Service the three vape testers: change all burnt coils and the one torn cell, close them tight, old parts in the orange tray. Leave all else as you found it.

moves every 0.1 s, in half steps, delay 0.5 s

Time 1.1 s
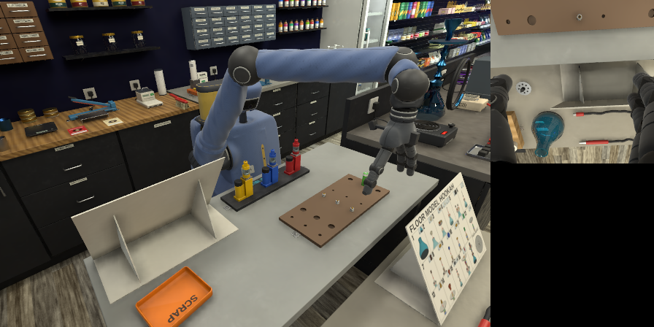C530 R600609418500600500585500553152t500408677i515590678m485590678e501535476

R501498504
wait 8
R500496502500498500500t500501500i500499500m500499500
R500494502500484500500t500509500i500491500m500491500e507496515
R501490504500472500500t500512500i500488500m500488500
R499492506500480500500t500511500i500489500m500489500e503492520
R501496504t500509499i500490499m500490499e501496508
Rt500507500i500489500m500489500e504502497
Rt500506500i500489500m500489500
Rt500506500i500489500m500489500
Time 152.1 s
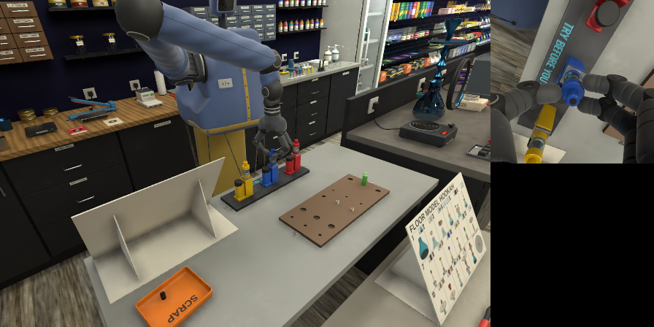C530 R523626495500600500589500454019t500477658i515520660m485517660e435496449

R501498504500498500500t500505498i500496499
R501498504500478500500
R503496504500456500500
R503496504500432500500e501492504
R501498504500414500500i500496498
R501498506498406500500t500505498e503488506
R501496506500404500500m500496498
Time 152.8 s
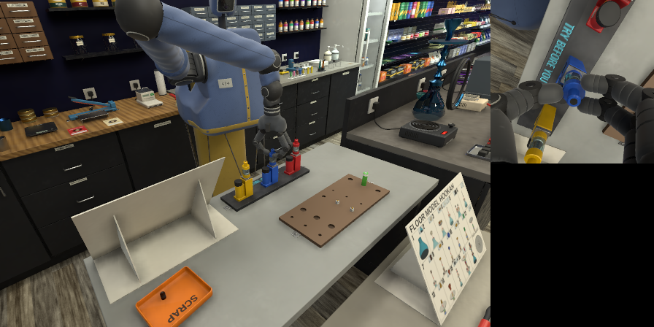C530 R523626495500600500594500465017t500478659i515519660m485517660e435496449

R501496506500404500500e499488506
R501498506500402500500
R501496506500402500500e501488506
R501496506500404500500
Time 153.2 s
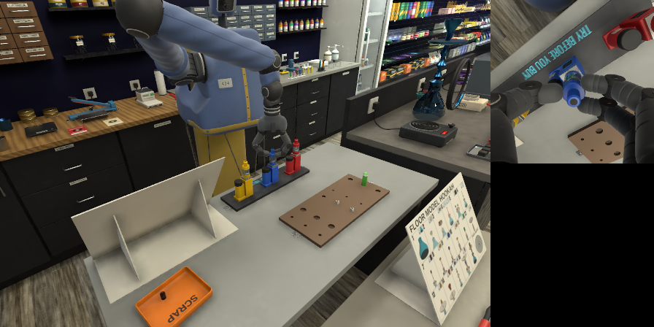C530 R523626495500600500598500518017t500478659i515518660m485517660e436493450

R499496506500406498500e497490505
R499496506500404498500
R499498506500404500500e501490504
R499498506500402500500
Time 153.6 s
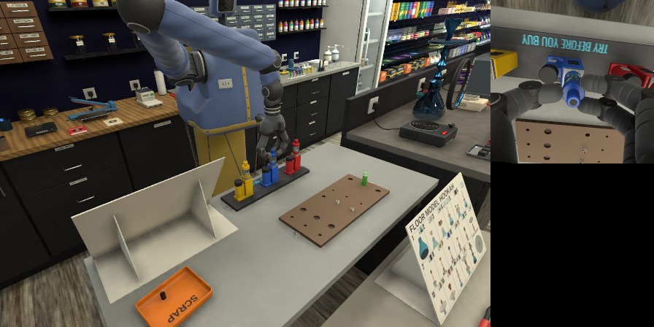C530 R523626494500600501562500579017t500478659i515518660m485517660e437491451

R499496506500404498500e499488506
R499496504500404498500
R497496505498404500500
R497496505500404500500e499490506
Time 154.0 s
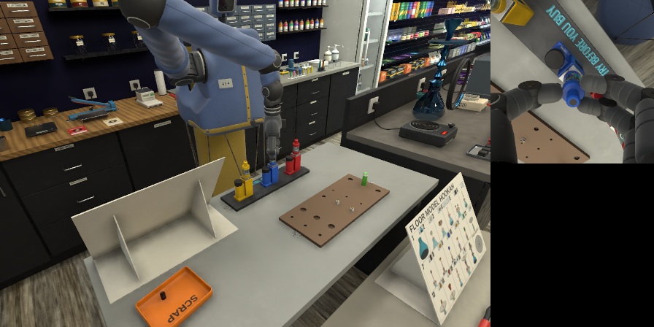C530 R524626494500600501495499600017t500478659i515518660m485516660e438488453

R499498504500404500500
R499498504500404500500e499488506
R498498502500404500500
R498496502500404500500e499488506
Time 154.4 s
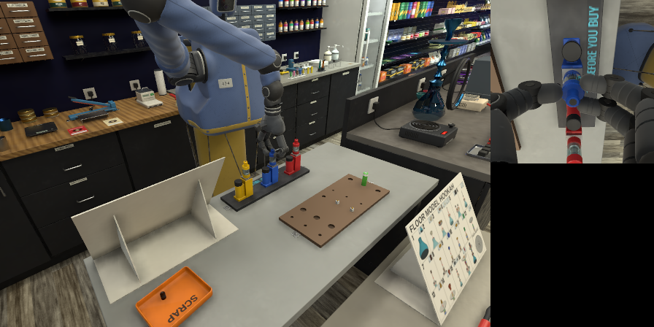C530 R524626495500600500424500566017t500477659i515518660m485516660e439485454

R498498502500408500500
R498498502500418500500e499490504
R498498502500436500500
R498498502500460500500
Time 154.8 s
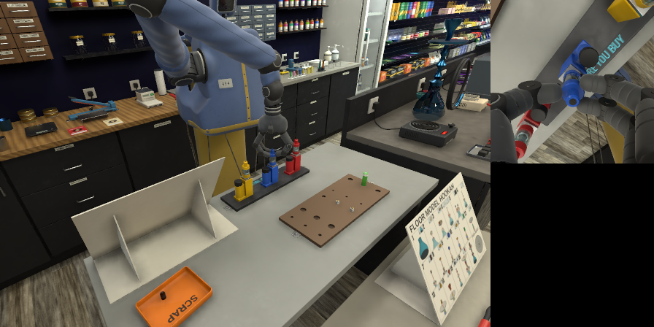C530 R524626495500600500400500509017t500477659i515518660m485516660e440482456

R498496502500480500500
R498488502
R498484502
R500488502t500505498m500497499
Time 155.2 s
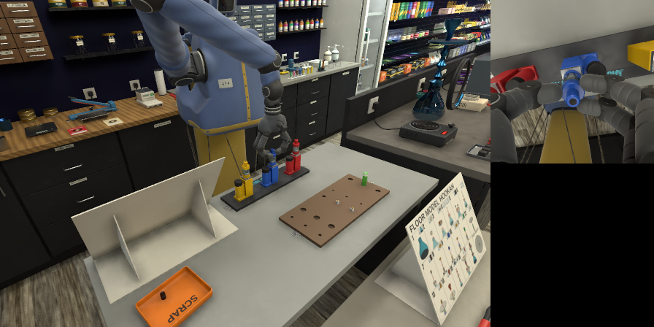C530 R523626495500600500415500447017t500477659i515518660m485516660e441480457

R503494504t500504499i500498499m500498500
hold
Rm500497499
hold
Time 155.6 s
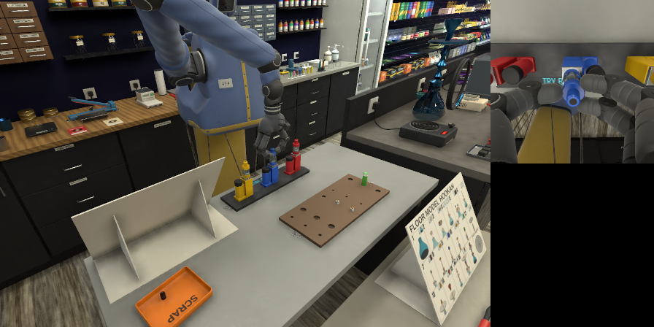C530 R523624495500600500418500443017t500478659i515518660m485516660e440478458

hold
R506490501500506500500
R515482495500518500500
R532486488500542500500e508502499
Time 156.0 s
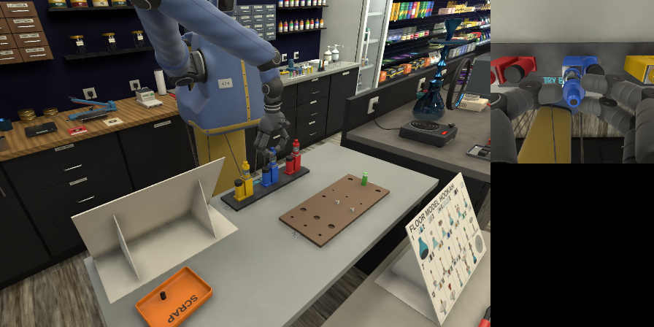C530 R523624495500600500418500443017t500478659i515519660m485517660e440478458

R549498481500568500500e528514495
R557508478500586500500t500504498i500497498m500496498e535528490
R555512478498594500500i500496498e534536486
R551512481498596500500e532538484
R548512482498596500500t500505498e530538485
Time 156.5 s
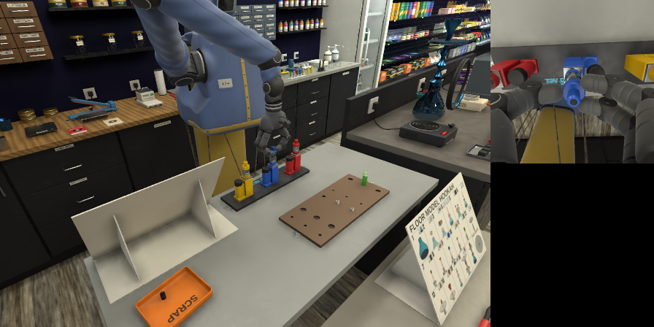C530 R526622494500600500412500452017t500478659i515519660m485517660e441478459

R544516482498598500500e527542483
R542520487498598498500e527546483
R536526488498596498500e523548482
R532532488500598500500e523552482
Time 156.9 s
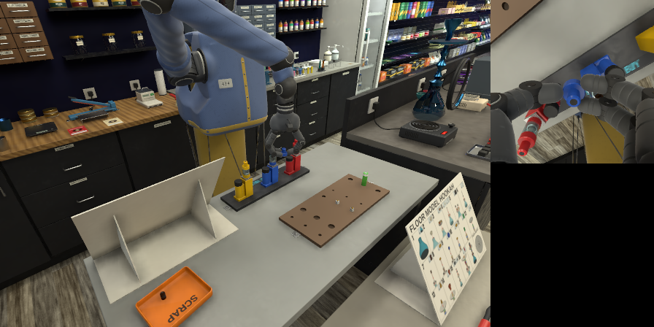C530 R537624489500600500401500514017t500478659i515519660m485517660e449484456

R527538491500598500500e521560480
R523542494498596500500e519562480
R518548497498598500500e517564481
R510552498498598500500e511566480
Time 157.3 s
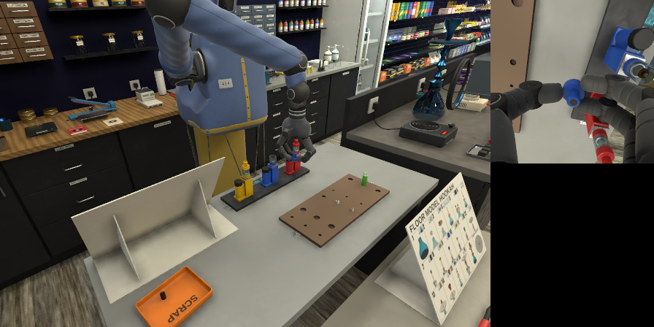C530 R547628484500600500436500577017t500478659i515519660m485517660e455493453

R506558499498596500500e506572479
R503566504498596498500e502576479
R501566504498576500500
R499560504500546500500
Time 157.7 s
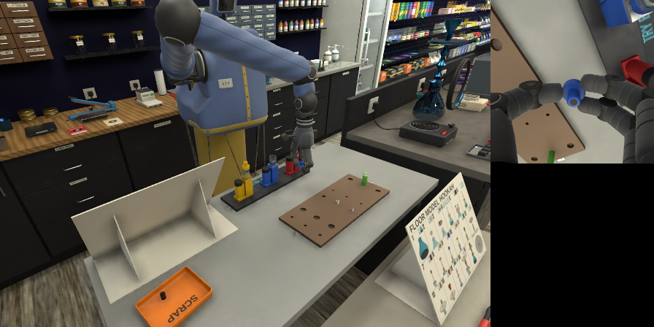C530 R552639482500600501513499599017t500478659i515519660m485517660e460506449

R501542504500520498500
R500524502t500504498m500496498
R500510502t500502499i500498499m500498499
Rt500499500i500501500m500501500
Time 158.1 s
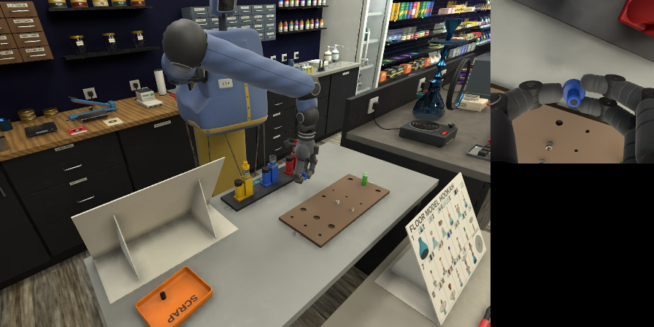C530 R553653482500600500572500570017t500478659i515519660m485517660e462521446

Rt500498500i500502500m500502500
Rt500497500i500503500m500503500
Rt500496500i500504500m500504500
Rt500492500i500509500m500511500
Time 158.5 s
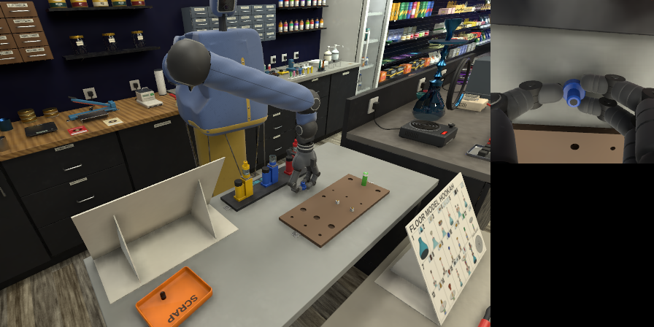C530 R553659482501600500578499563017t500478659i515519660m485517660e462527445

Rt500495500i500507500
Rm500507500
Rm500502500
hold
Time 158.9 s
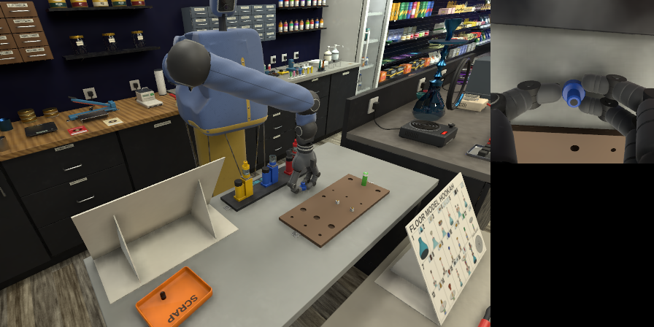C530 R553660482501600500578499563023t500475659i515521660m485520660e462527444

hold
hold
hold
hold
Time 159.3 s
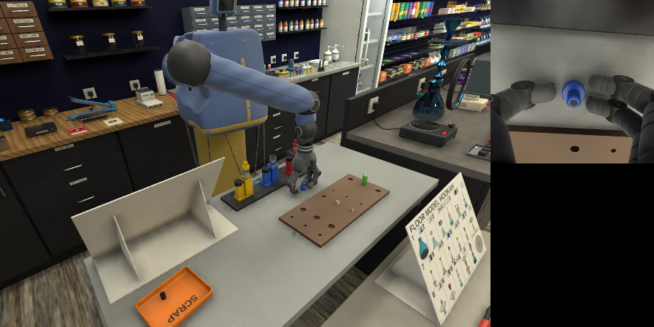C530 R553660482501600500578499563036t500470659i515528660m485529660e462527444

R500484502
R500468502
R500450502e493466505
R499436504
R489424508
R472420515
R451420523e450448503
R434428532e440448502
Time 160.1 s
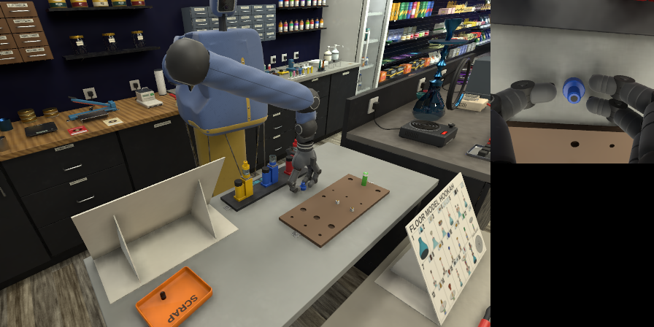C530 R553655482501600500578499563036t500470659i515528660m485529660e461522445

R425432535
R421440538
R427450535
R438462529
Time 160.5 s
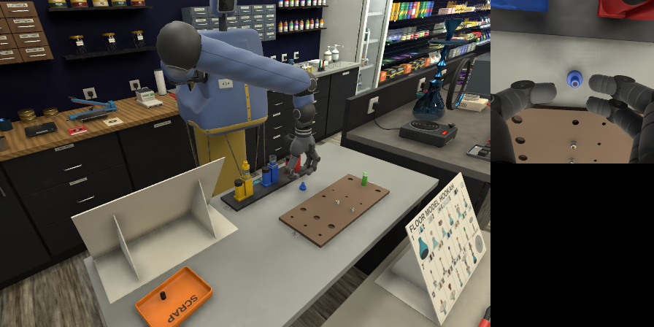C530 R549639484501600500578499563036t500470659i515528660m485529660e453511446

R453484522
R473502517
R490506510
R497502505
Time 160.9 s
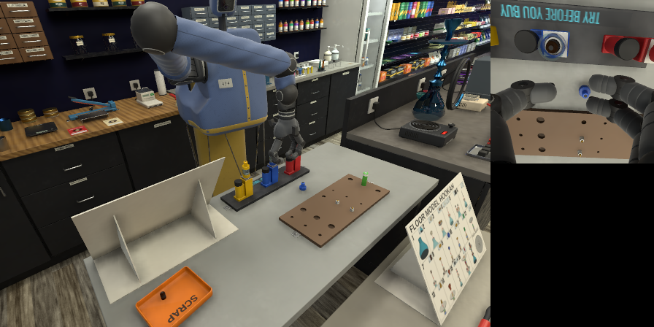C530 R532626491502600499577499563036t500470659i515528660m485529660e438502446

hold
hold
R501516504500502502500t500505500i500496501m500496500e508508499
R503532504t500503499i500499500m500499500
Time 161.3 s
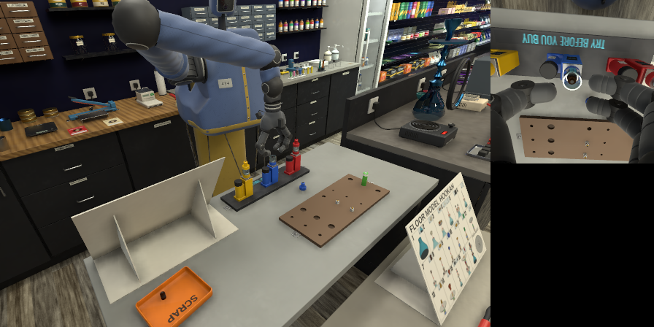C530 R523623495501600500578499563036t500470659i515528660m485529660e433502446

R503532504t500503499i500499500m500499500
R500520502t500499500i500499500m500499500
R500508502t500500499i500498499m500498499
hold
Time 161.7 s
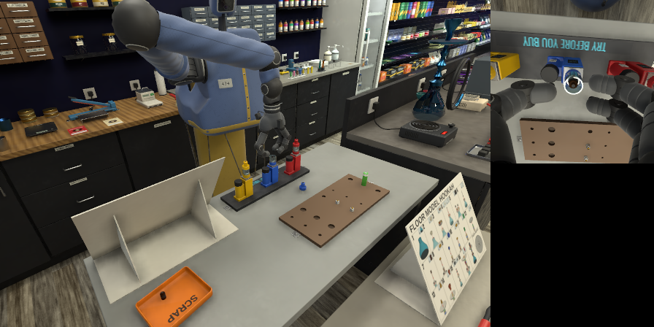C530 R523626495500600500578500562033t500472659i515527660m485527660e434502446

R501498504t500500499i500499500m500499500
Rt500501500i500499500m500499500
Rt500504501i500496501m500496501
hold
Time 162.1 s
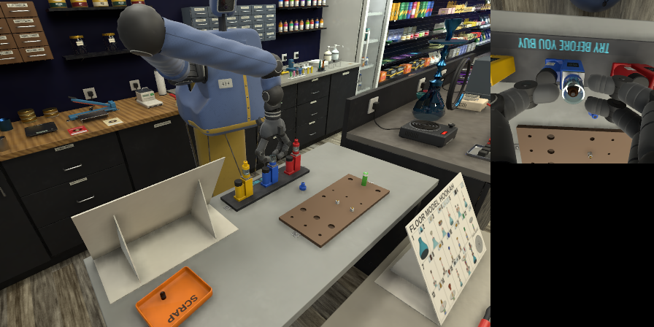C530 R523630494500600501578500562031t500473658i515526660m485526660e436506445

Rt500504501i500496501m500495501
Rt500503500i500495500m500495500
Rt500503500i500495500m500495500
Rt500498500i500495500m500494500
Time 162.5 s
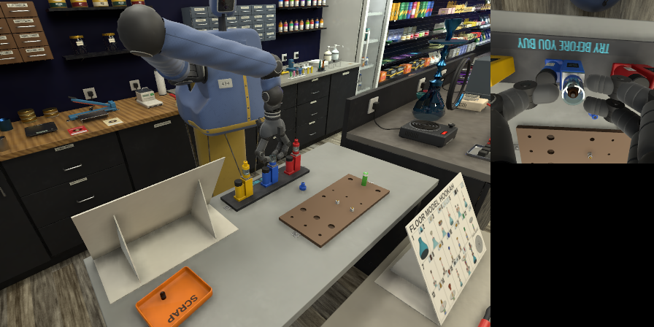C530 R523630495500600500578500562026t500475658i515523660m485524660e436506445

Rt500500499i500499499m500499499
Rt500501499m500499499
hold
Rt500504499i500498499m500498499
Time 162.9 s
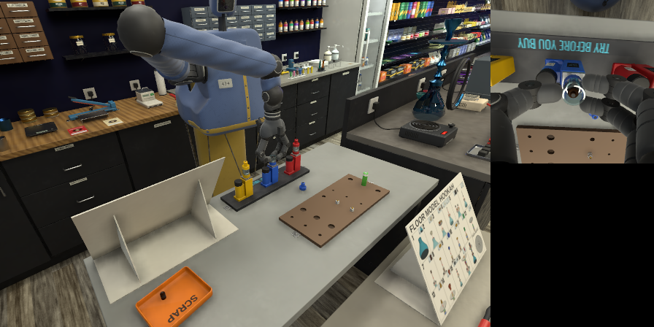C530 R523630495500600500578500562019t500478659i515519661m485519661e436506445

Rt500503499
hold
hold
R501484504
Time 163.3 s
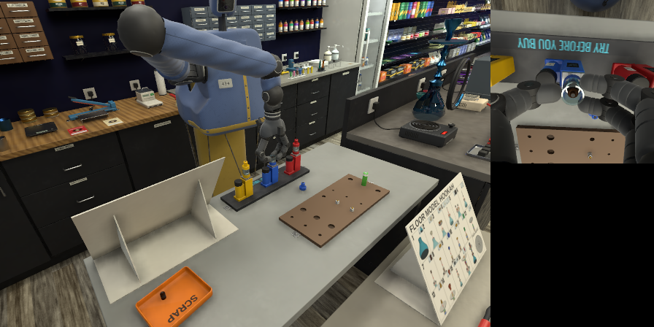C530 R523630495500600500578500562019t500477658i515519660m485518660e436506445

R501470504
R502458502
R502456498
R505466483
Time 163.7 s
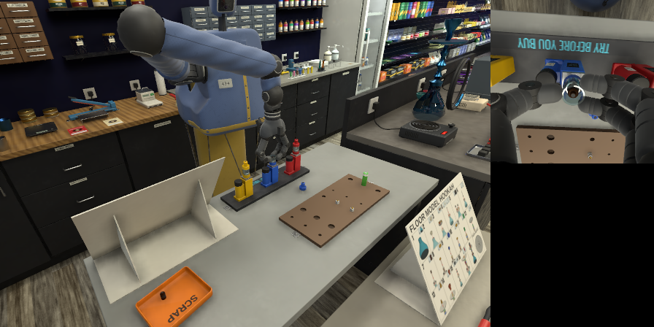C530 R523630495500600500578500562018t500478658i515518660m485518660e436506445

R508484466e484492503
R512506443e487506498
R517520424e486520492
R519526413e488528490
